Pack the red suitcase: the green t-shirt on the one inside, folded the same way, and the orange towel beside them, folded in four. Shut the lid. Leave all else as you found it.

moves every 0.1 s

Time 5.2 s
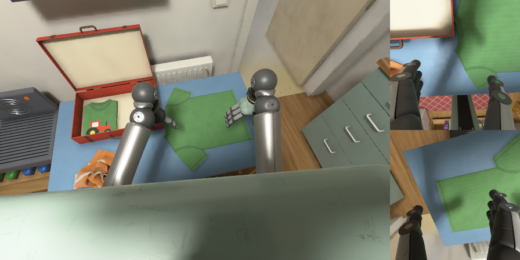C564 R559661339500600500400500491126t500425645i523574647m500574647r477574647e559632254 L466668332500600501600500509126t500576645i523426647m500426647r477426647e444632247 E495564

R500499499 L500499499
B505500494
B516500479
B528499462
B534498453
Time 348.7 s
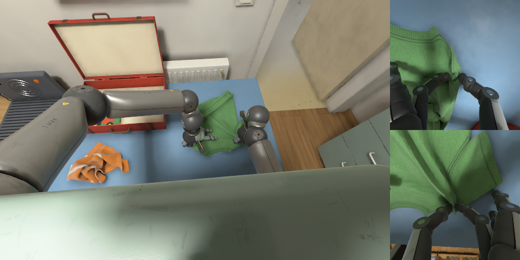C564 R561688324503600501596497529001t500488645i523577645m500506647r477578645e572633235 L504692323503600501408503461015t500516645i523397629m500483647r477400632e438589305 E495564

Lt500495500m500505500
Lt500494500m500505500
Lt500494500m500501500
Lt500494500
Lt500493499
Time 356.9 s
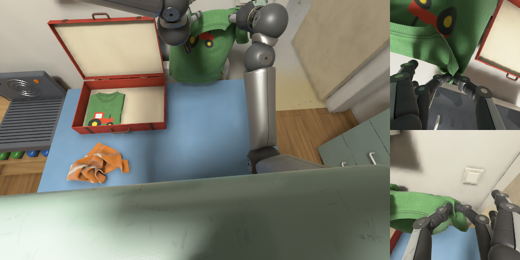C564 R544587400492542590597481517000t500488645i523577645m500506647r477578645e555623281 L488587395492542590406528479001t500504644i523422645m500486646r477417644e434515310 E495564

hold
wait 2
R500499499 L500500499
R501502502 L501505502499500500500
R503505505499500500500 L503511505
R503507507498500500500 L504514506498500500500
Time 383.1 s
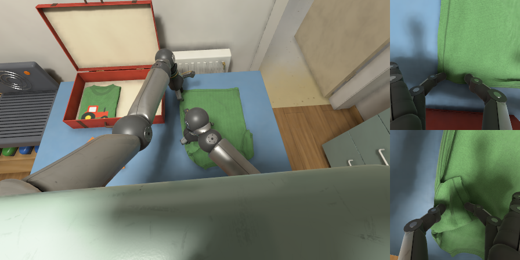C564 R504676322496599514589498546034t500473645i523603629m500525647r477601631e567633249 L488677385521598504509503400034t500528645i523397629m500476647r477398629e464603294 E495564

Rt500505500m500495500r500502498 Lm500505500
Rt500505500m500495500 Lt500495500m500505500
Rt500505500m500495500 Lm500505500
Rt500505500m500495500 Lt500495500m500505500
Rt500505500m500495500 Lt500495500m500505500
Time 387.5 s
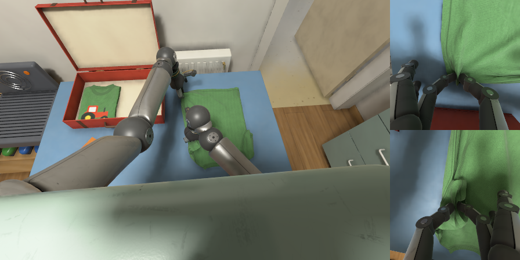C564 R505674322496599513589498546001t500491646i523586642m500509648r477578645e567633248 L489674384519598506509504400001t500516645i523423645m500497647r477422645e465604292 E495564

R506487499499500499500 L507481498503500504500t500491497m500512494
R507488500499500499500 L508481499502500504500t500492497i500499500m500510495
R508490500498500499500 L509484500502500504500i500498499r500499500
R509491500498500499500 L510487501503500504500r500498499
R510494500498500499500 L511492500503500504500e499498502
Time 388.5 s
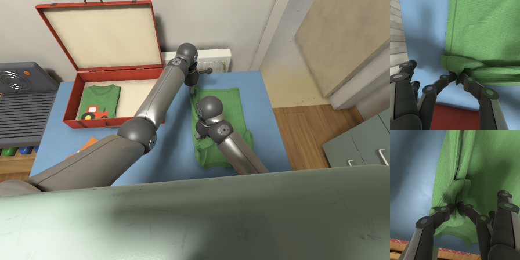C564 R518669323500600506589497546001t500491646i523586642m500509648r477578645e568633248 L502668385505599516509515402001t500516645i523420644m500497647r477420644e467604291 E495564

R514504500498500499500 L513506500503500502500e502494505
R511504499 L510506500503500501500e502495505
R509504500499500499500 L508506499502500501500e502496503
R507504500499500499500 L507506499502500500500e503496502
R506504500499500499500 L506506499502500500500e503497502
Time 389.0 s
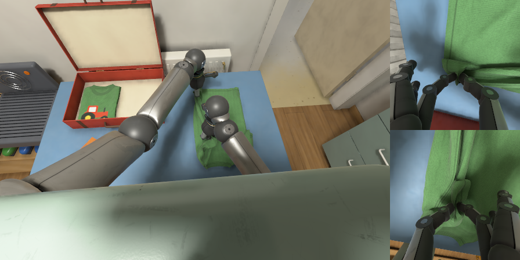C564 R523672324501600503589497546001t500491646i523586642m500509648r477578645e568633247 L507671386503598519508519402001t500516645i523420644m500497647r477420644e468602293 E495564

R506504500499500499500 L505505499502500501500e502496502
R505504499 L503505499502500501500e501497503
R503503499499500500500 L502505499502500500500e500497503
R502503499 L501505499e499497503
L500502499501500500500
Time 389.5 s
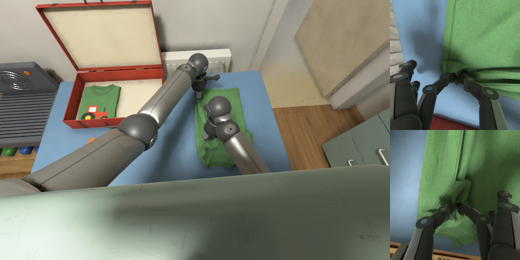C564 R525674324502600501589498546001t500491646i523586642m500509648r477578645e568633246 L509674386502597522508522403001t500515645i523420644m500497647r477420644e468601293 E495564

Lm500512494
Lt500491497i500501501m500513493
R500500500 Lt500489496m500515492r500501501
Lt500487495m500518490
L497496499t500486495i500501501m500520489r500502501
L495491499499500500500t500486494i500501500m500521488
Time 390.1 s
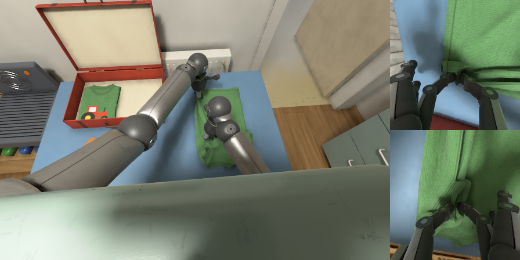C564 R525674324502600501589498546001t500491646i523586642m500509648r477578645e568633246 L509674386502597523508522403001t500515645i523421645m500497647r477421645e468602293 E495564

L493488499498500501500
L491486500t500490496i500501500m500515492
L489488499499499501500t500493498m500510495
L487491499498499501500i500499500r500499500
L485493499497500503500r500498499
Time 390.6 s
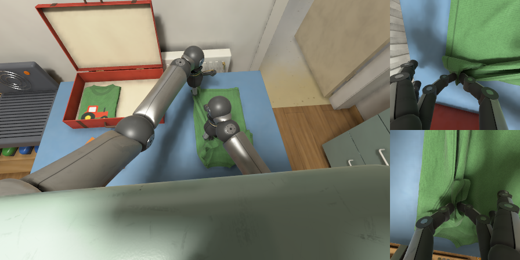C564 R525674324502600502589498546001t500491646i523586642m500509648r477578645e568633246 L503668386500598519508519402001t500516645i523422645m500497647r477422645e466603293 E495564

L483495499496500505500i500498499
L486497499496499506500
L491500500497499505500t500491497m500513494
L499506500498499504500t500492497i500501500m500511495r500501500
L506512500499499503500t500491497m500512494
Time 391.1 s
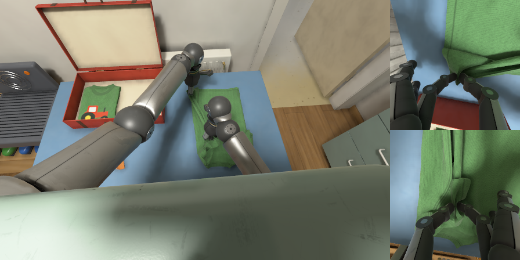C564 R526674324502600502589498546001t500491646i523586642m500509648r477578645e568633246 L499670386491599513508513401001t500516645i523421644m500497647r477421644e466598297 E495564

L508513500501500502500t500492497m500510495
L508511499r500499500
L507509499i500499500
L506505499502500499500
L504502498i500499500
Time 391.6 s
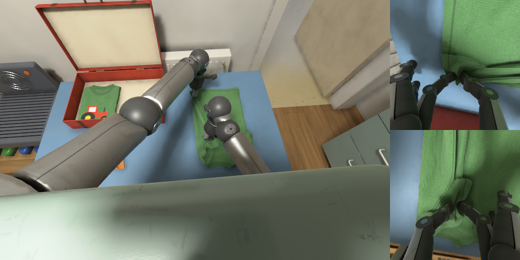C564 R525674324502600502589498546001t500491646i523586642m500509648r477578645e568633246 L503675387490598514508515401001t500516645i523421644m500497647r477421644e471592299 E495564

L500501498m500512494
Lm500511495
Lt500491497i500501500m500513494r500501500
Rt500514493i500500499 Lm500513493
Rt500509495i500504497m500483491r500506497 Lt500494497i500495497m500507495r500494497
Rt500498498i500512492m500497496r500514492 Lt500500499i500483491m500494498r500486492
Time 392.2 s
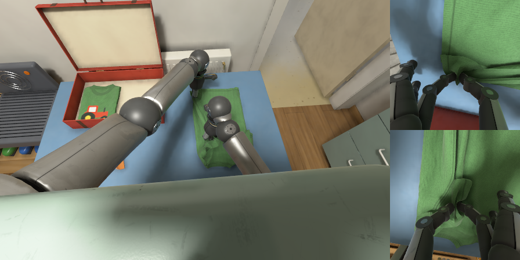C564 R525674324502600501589498546001t500491645i523586641m500509648r477579645e568633246 L503675387490598515508516402001t500515645i523420644m500497647r477420644e472592299 E495564

Rt500491499i500516488m500508498r500519489 Lt500504500i500483490m500486500r500481489
Rt500490500i500511491m500510499r500516489 Lt500505500i500485489m500486500
Rt500490500i500507494m500510500r500512491 Lt500505500i500491492m500489501r500489491
Rt500495500m500505500r500504496 Li500490492m500495500r500494495
Rt500498500m500501500r500506494 Lt500501500
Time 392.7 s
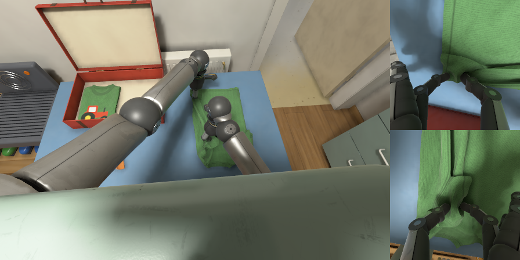C564 R525674324502600501589498546021t500480645i523602629m500519646r477599632e568633246 L503675387490598515508516402020t500520645i523402633m500482647r477401632e472592299 E495564

Rr500503497 Li500496496r500496496
Li500499499r500498498
hold
Lr500497497
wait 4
L498498498
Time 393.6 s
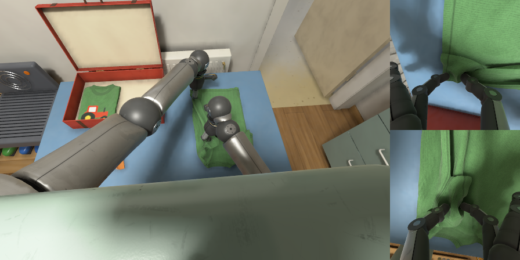C564 R525674324502600501589498546021t500480645i523603629m500518646r477602629e568633246 L503675387490598515508516402021t500520645i523397629m500482646r477399631e472592299 E495564

hold
hold
L500499498
hold
hold
hold
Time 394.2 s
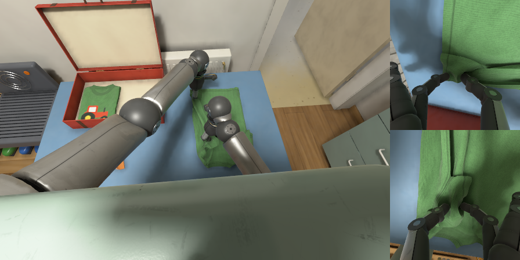C564 R525674324502600501589498546021t500480645i523603629m500518646r477602629e568633246 L503675386490598515508516402021t500520645i523397629m500482646r477399631e471592299 E495564

Le501490506
hold
Le501486509
L499498498500500500500e502483510
L498498498499499499500e502485508
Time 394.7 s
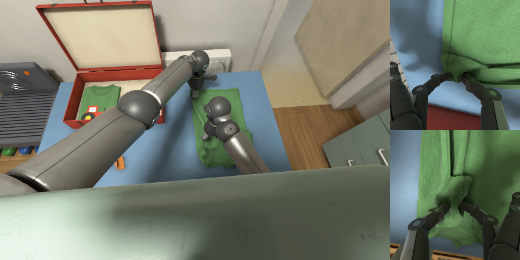C564 R525675324502600501589498546021t500480645i523603629m500518646r477602629e568633246 L503676387490598515508516402021t500520645i523397629m500482646r477399631e471587302 E495564

L499499498499498495500e497493505
R500499499 L499498498499497492500
R500500499 L498498498498496491500
L499499498498496490500
R501500499 L499499499498496489500
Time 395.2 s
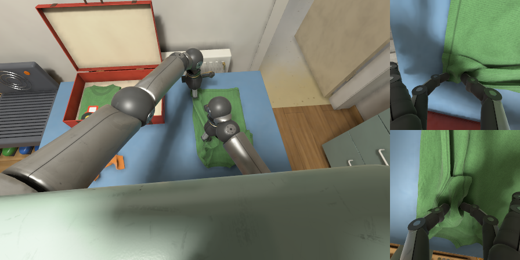C564 R526675324502600501589498546021t500480645i523603629m500518646r477602629e568633246 L503676387502599512515511402021t500520645i523397629m500482646r477399631e467588303 E495564

R502500499 L500499499498495489500
R502500499 L501499499498495488500
R502500499 L502500499498494487500
R503500499 L503500499500492488500
R506500500 L507499499502490488500e490517492
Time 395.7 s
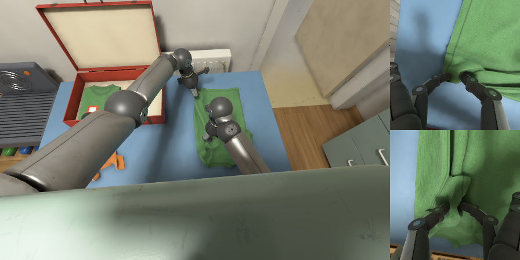C564 R527675324502600501589498546021t500480645i523603629m500518646r477602629e568633245 L505676387523597511528504404021t500520645i523397629m500482646r477399631e462591302 E495564

R510501499 L511500499504489488500e492522488
R514501499 L515500499505488489500
R516500500 L519500498505487489500
R517499500 L520500499505488489500
R516500500t500501500 L519500499505489490500
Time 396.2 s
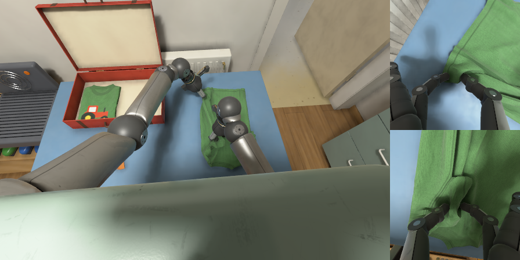C564 R534675324502600501589498546021t500480645i523603629m500518646r477602629e570633242 L514676388539589525549503413021t500520645i523397629m500482646r477399631e461604293 E495564

R514500499t500502500m500498500 L517499499505490491500
R512500499t500505499i500497503m500492498r500497503 L516500499506491491500t500499500
R511500500t500509497i500494505m500487495r500494505 L515500499506493492500
R510500500t500507498i500494505m500491497r500494505 L514500499505494493500
R510500500t500504499i500494505m500497499r500494505 L513500500505495494500e501505493
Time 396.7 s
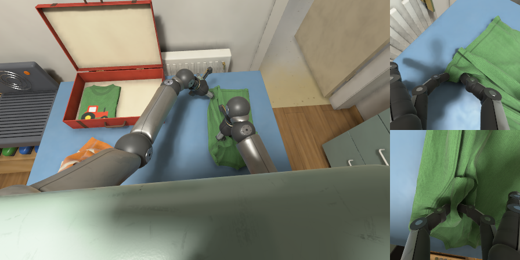C564 R541676325502600501589498546005t500486643i523598633m500509643r477598633e570633240 L523676388547579540562502422020t500519645i523397629m500482646r477399631e464612284 E495564

R509500499t500501501i500494505m500502502r500494505 L512500500505495494500e498505494
R507499499t500499501i500494504m500502502r500493505 L511500499505495495500t500501500e499505494
R506499499i500499501m500502502r500498501 L510499499504495495500e501504495
R505500499i500502498r500502498 L508498500503496496500e501502497
R503500500i500502498r500502498 L504499499
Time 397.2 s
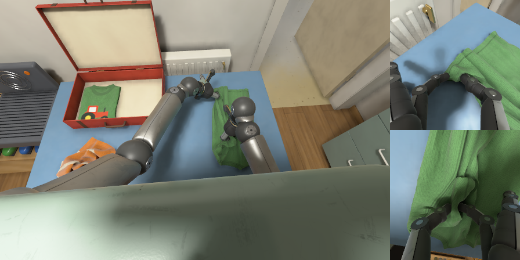C564 R545676325502600501589498546008t500486644i523595636m500512646r477592637e571633239 L529676389550571549569502428021t500520645i523397629m500482646r477399631e463615281 E495564

Ri500504497r500503498 L501499499
Ri500506495m500501500r500503498
Ri500508494r500504497
hold
Ri500505496r500503498
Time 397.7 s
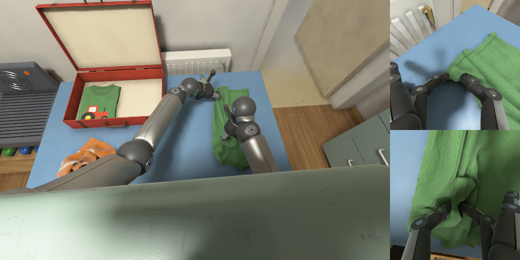C564 R546676325502600501589498546009t500486644i523597634m500513646r477597634e571633239 L529676389550571550569502428021t500520645i523397629m500482646r477399631e463615280 E495564

L500499500t500499500
Rr500501499
Rr500502498
Ri500501499
hold
Lm500501500r500498498
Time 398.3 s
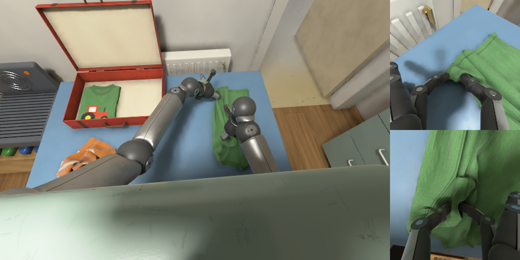C564 R546676325502600501589498546010t500486644i523599632m500513646r477598634e571633239 L529676389550571550569502428020t500519645i523397629m500482646r477399631e464615281 E495564

Rt500504499i500501499m500494498r500503498 Lt500496500m500504500
Rt500508497i500498501m500488495r500500499 Lt500495500m500505500
Rt500511496i500495504m500483493r500496503 Lm500505500
Rt500510496i500494504r500494505 Lt500495500m500505500
Ri500496503m500486494r500493505 Lt500495500m500505500
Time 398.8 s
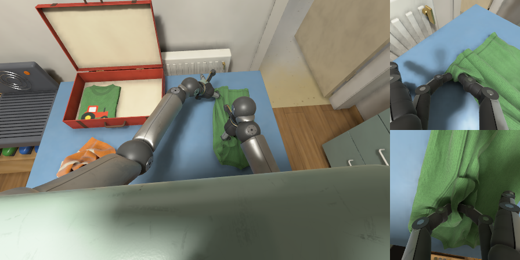C564 R546676325502600501589498546002t500488643i523591639m500508645r477595636e571633239 L529676389550571550569502428009t500515645i523397629m500487647r477400632e464615281 E495564

Rt500510496i500497502r500493505 Lt500495500m500505500
Rr500494504 Lt500495500m500505500
Rr500494504 Lt500495500m500505500
Ri500501499 Lt500495500m500505500
Lt500494500m500506500
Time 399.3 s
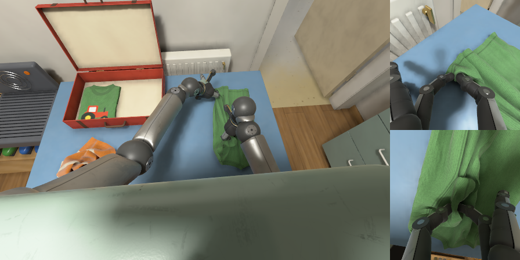C564 R546676325502600501589498546002t500488643i523586642m500508645r477586642e571633239 L529676389550571550569502428001t500510646i523397629m500492648r477400632e464615281 E495564

Lt500493499m500507499
Lt500496498m500505498
Lt500490496i500502502m500514494r500499499
Lt500485493i500506505m500521489r500502502
Lt500483492m500525487r500505504
Li500506505r500506505
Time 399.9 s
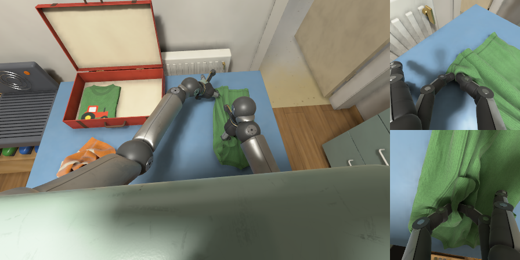C564 R546676325502600501589498546002t500488643i523584643m500508645r477585642e571633239 L529676389550571550569502428000t500510646i523402633m500492648r477404635e464615281 E495564

Li500506505r500507505
Li500506505r500506504
Li500507505
Lt500484493m500522489r500505503
Lt500483492m500524487r500506504
Li500502501r500506504
